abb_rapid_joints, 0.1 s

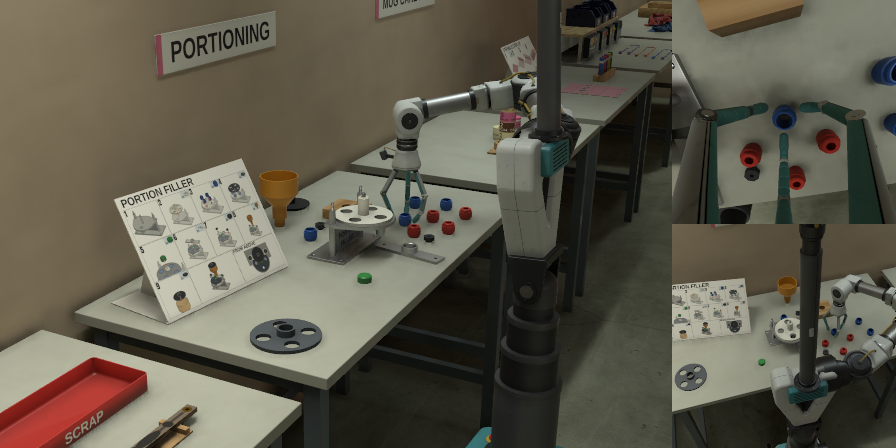R joints 110 66 -113 102 -86 80 -15, 498 -319 26, 0 0 -100, -64 -77 0, 55, tips 0 -34 199, 29 17 199, -29 17 199. Torso joints 297. Base. Camera -580 1940 900, 47 -81 -34, -87 -50 0
MoveAbsJ [109.9,65.8,-113.3,102.0,-86.2,79.7,-15.3], vmax, fine, tool0;
g_MoveTo 55.0;
Set_thumb [0.0,-34.2,199.1];
Set_index [29.5,16.9,199.2];
Set_middle [-29.0,16.7,199.4];
Set_torso [296.9];
Set_base [0.0,0.0,0.0];

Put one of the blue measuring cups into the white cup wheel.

MoveAbsJ [109.6,65.9,-113.4,102.1,-86.4,79.3,-15.4], vmax, fine, tool0;
g_MoveTo 47.2;
Set_thumb [0.0,-30.2,199.1];
Set_index [25.5,14.9,199.2];
Set_middle [-25.0,14.7,199.4];
